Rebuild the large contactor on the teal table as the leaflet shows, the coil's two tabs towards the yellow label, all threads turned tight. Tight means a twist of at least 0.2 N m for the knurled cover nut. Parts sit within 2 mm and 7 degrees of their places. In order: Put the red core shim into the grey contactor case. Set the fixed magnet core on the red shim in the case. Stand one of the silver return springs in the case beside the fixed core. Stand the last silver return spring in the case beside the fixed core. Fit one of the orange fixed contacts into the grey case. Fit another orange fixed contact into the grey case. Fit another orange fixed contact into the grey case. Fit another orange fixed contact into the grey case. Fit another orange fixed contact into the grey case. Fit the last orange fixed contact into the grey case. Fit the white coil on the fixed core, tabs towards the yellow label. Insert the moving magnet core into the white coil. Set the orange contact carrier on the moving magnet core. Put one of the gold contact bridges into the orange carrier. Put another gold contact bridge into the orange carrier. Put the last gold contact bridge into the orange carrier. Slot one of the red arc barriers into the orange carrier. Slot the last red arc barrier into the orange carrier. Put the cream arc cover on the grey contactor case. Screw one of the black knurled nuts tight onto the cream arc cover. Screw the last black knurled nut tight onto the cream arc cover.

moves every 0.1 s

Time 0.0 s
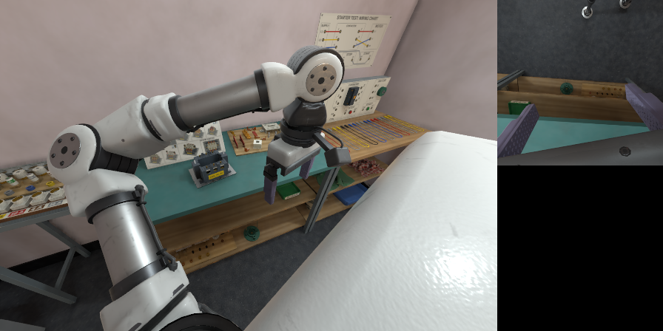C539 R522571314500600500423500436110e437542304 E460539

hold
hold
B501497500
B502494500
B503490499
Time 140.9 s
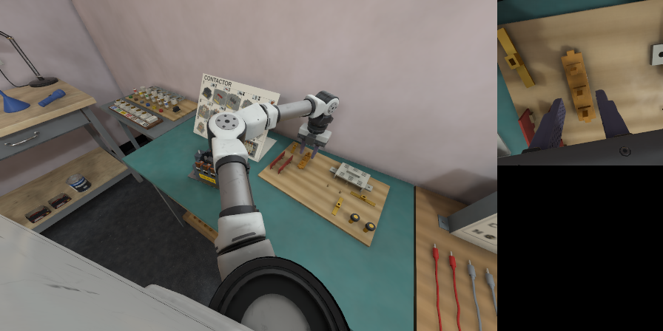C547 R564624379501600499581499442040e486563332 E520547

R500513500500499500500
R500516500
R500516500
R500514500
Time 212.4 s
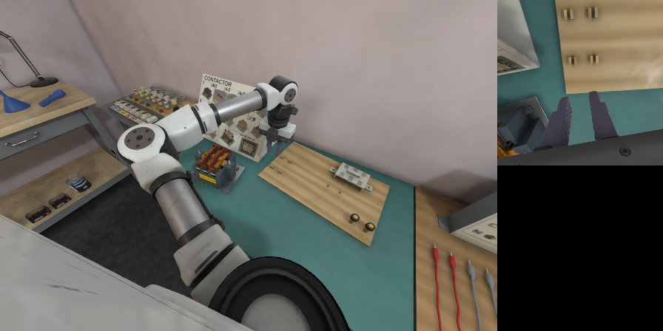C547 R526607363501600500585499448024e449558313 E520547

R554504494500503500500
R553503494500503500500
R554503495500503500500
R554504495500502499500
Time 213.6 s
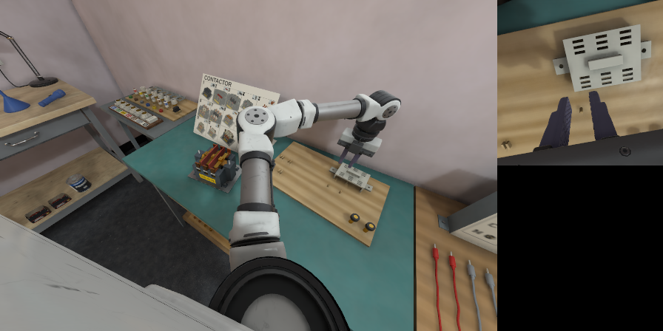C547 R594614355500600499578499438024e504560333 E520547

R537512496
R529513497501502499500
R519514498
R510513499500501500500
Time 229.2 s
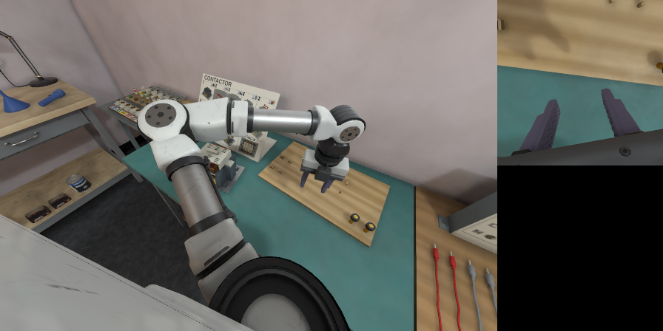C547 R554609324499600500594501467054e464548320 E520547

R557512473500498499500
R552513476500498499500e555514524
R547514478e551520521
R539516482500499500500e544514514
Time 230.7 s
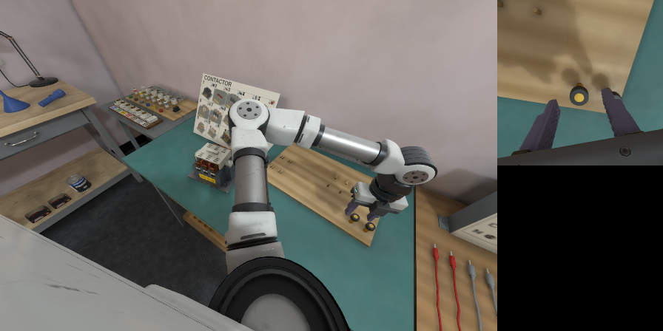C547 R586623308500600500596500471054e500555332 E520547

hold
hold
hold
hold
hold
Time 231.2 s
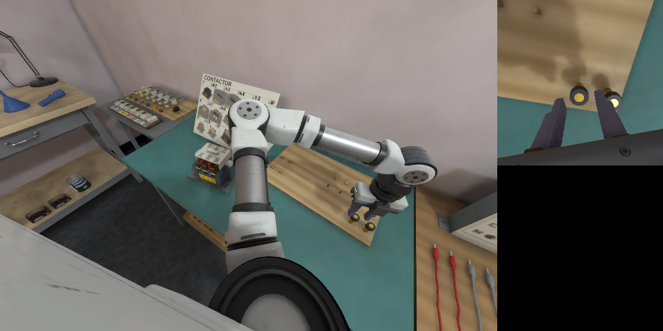C547 R586623308500600500596500471037e500555332 E520547

R500502500
R499505501
R499509501
R499511501
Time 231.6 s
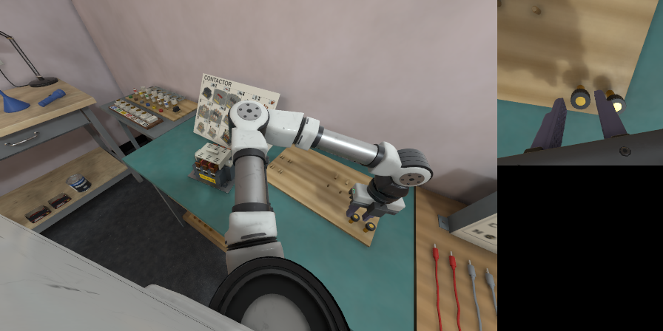C547 R586626309500600500596500471037e500556332 E520547

R500510500
R500507499
R500505500
hold
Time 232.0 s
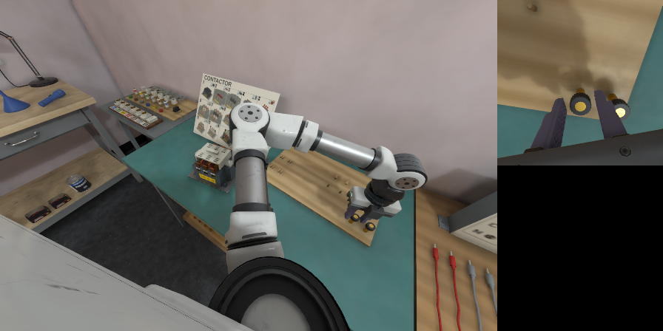C547 R586629309500600500596500471037e500558333 E520547

hold
hold
R500499500500500500476
hold
R500500500
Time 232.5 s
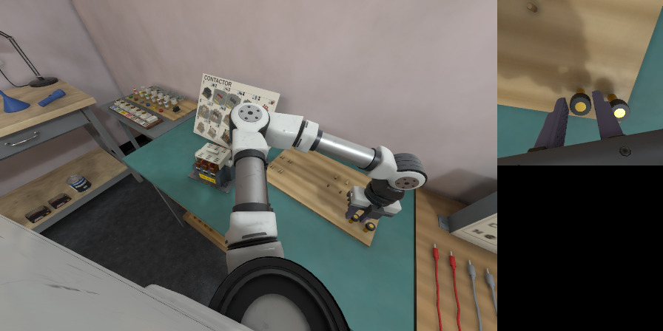C547 R586628309500600500596500471025e500558333 E520547

hold
hold
hold
R500496500
R500487500
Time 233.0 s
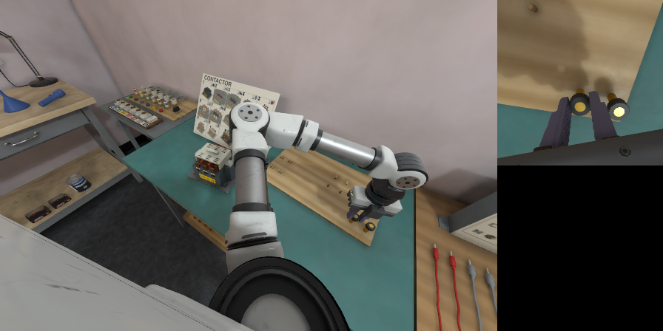C547 R586627309500600500596500471024e500557333 E520547

R500478500
R499471501500499500500
R493470504500498500500
R483472508500497500500
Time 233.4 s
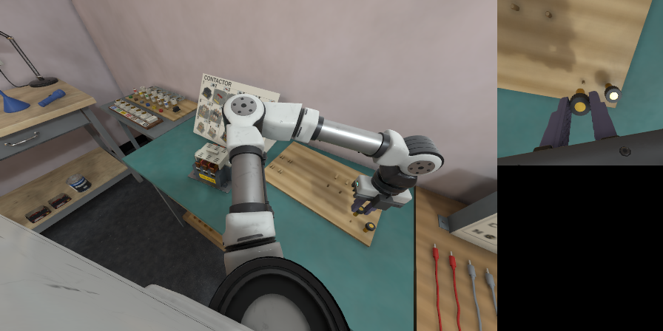C547 R584615310500600500596500473024e497552331 E520547

R471476513500496500500
R461480518500496500500
R456483521500495500500e451499487
R453486522499495501500e451503485
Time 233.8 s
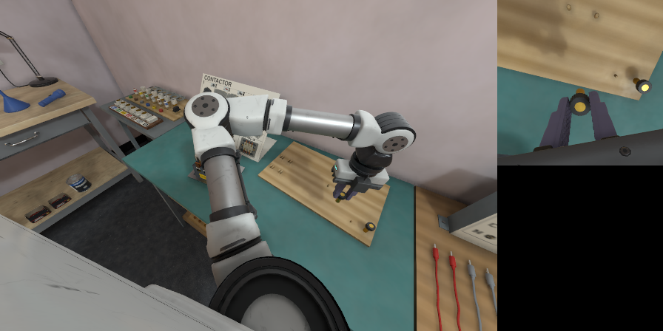C547 R567607318501600500598499479024e480549326 E520547

R453488523499496501500e452503482
R452490523500496500500e453505479
R452490522501495500500
R452491523500495501500
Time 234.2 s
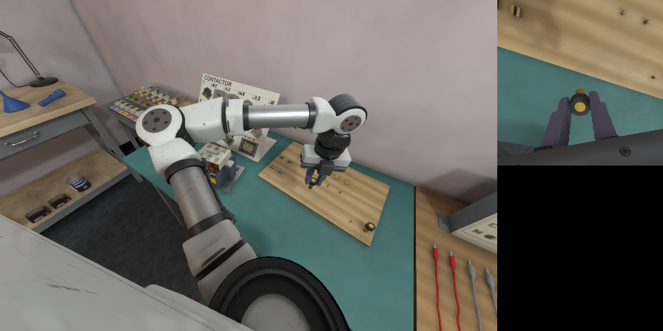C547 R547603327501600500599499486024e459551318 E520547

R452492523500496501500
R452493523500496500500
R452494523500496500500
R452494523500495501500
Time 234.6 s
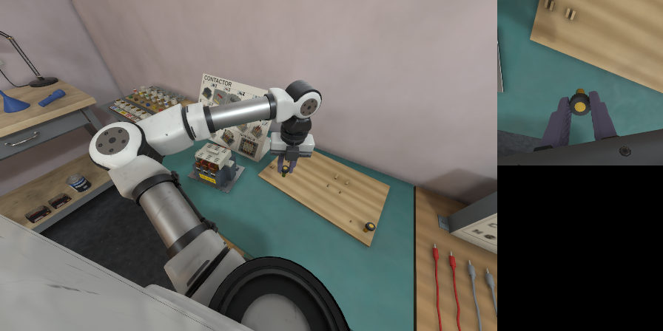C547 R526600337501600500600499492024e444553307 E520547

R452494523500495501500e475508476
R452495523500495500500e478509477
R451495523500496500500e481509479
R451496523501496501500e484496476
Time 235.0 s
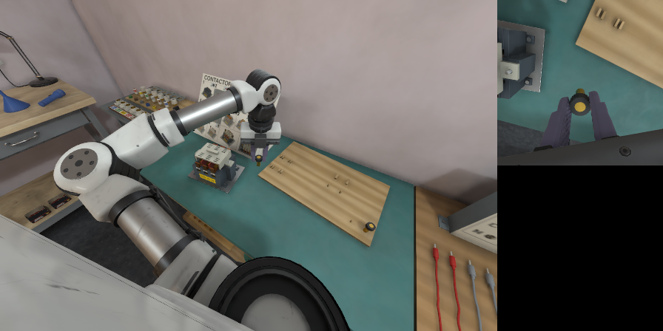C547 R506597347501600500600499498024e434557297 E520547

R453497522501495501500e488487476
R456497521500495501500e491490481
R461499519500496500500
R467501516500496500500
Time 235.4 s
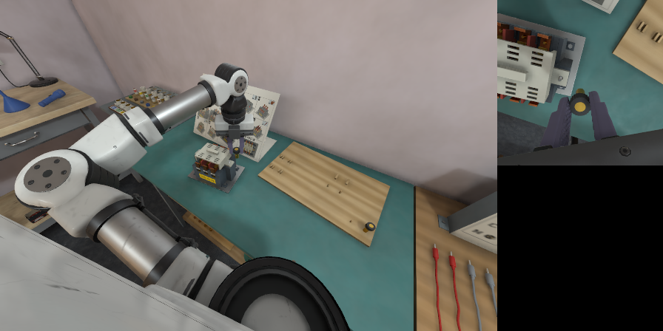C547 R488597356501600500600499505024e430554289 E520547

R475505512
R484510507501498501500
R492514503501498501500
R498514501
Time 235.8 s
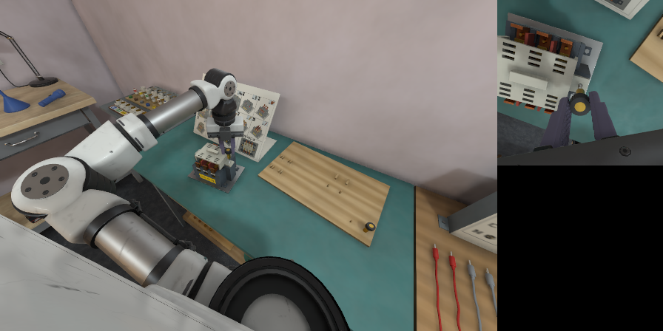C547 R482601359500600501600500508024e428556287 E520547

R500511500
hold
hold
hold
R500501500500500499500
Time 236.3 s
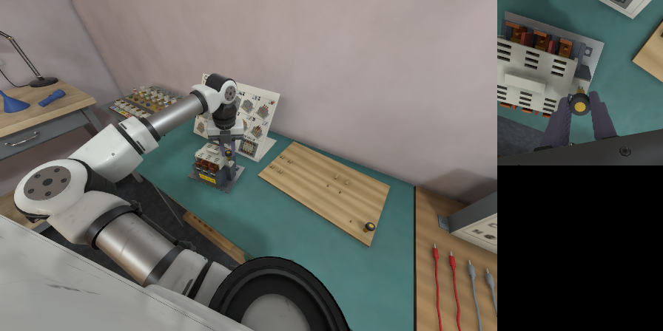C547 R482603359500600501600500508024e428558287 E520547

R500502500499500499500
R500502500
R500502500
R500502500
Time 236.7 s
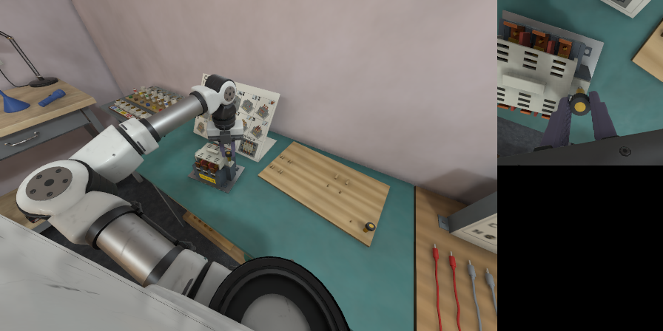C547 R482604358501600500600499508024e428558287 E520547

R500502500
R500503500
R500504500
R500504500
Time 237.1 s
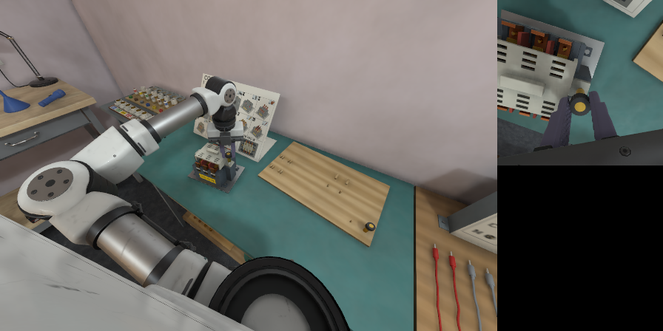C547 R482605359501600500600499508024e428559287 E520547

R500503500
R500502500
hold
hold
R500501500500523499500
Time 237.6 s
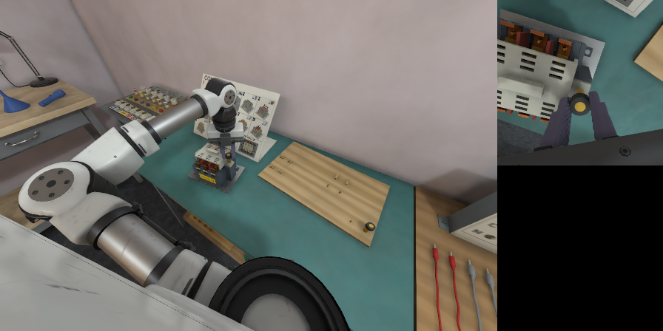C547 R482606359501600500600500508024e428559287 E520547

R501501500500546499500
R501501500500555500500
R501501500500556500500
R500501500500557499500e499502499
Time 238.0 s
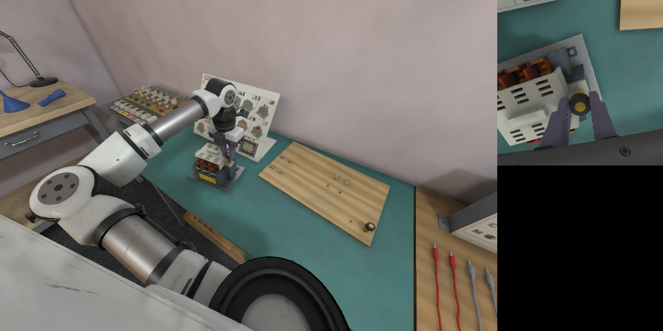C547 R482606359500600500580499440024e427563288 E520547

R500501500500557499500
R500501500500557500500
R501501500500556500500e500503501
R500501500500556499500e501493499
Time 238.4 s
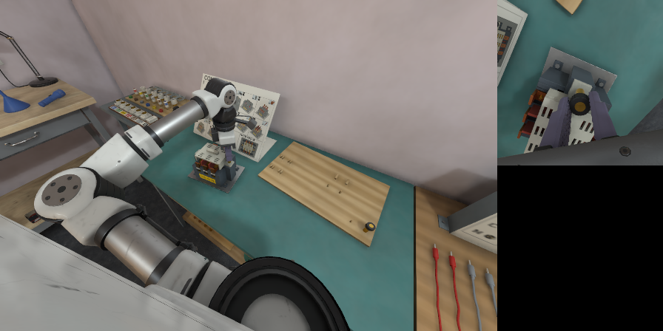C547 R482606358501600500510500401024e427564288 E520547

R500502500500556499500
R500502500500556500500
R501501500500557500500e500506502
R500502500500557500500e500494498
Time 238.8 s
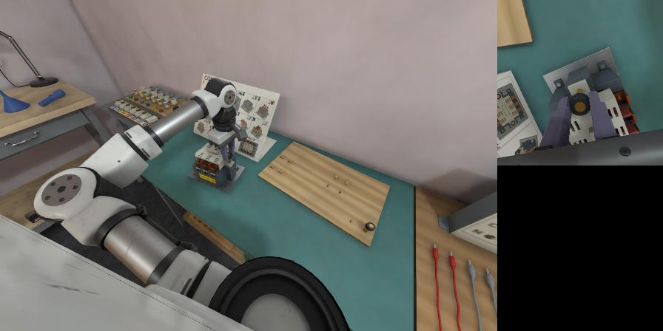C547 R482606358501600499434500425024e427564288 E520547

R500502500500556500500
R500502500500556499500
R501502500500556499500
R501502500500556500500
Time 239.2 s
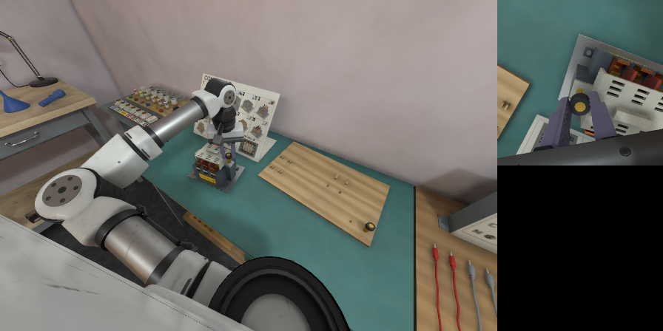C547 R482606358501600499400501497024e427565289 E520547

R501501500501553500500
R501501500500534499500
R501501500500513499500
hold
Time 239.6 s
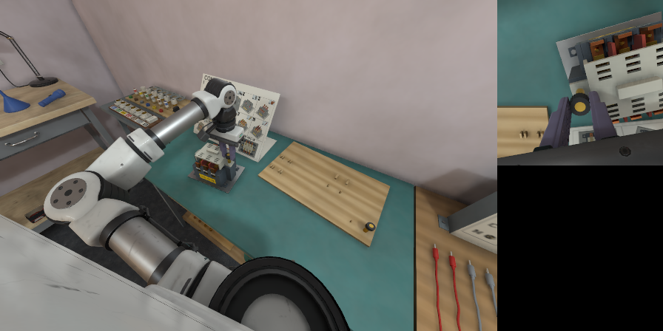C547 R482606358501600500411501546024e427568289 E520547

hold
R501501500500499500510
R501501500500499500508
hold
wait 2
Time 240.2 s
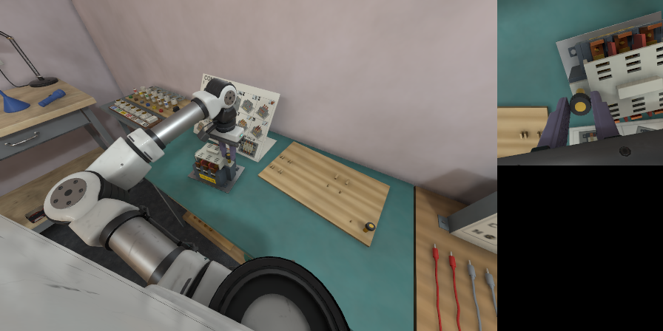C547 R482606358500600500411501546027e427568289 E520547

hold
R500500500500496500500
R500500500500476500500
R500500500500453500500
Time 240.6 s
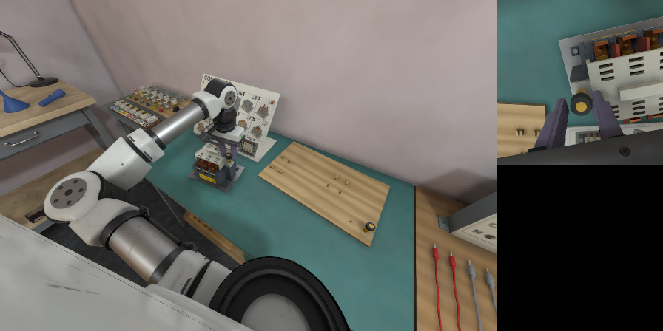C547 R482607358501600500406501533032e427567289 E520547

R499500500500442500500
R499500500500440500500
R500500500500440500500
R500500500500439500500
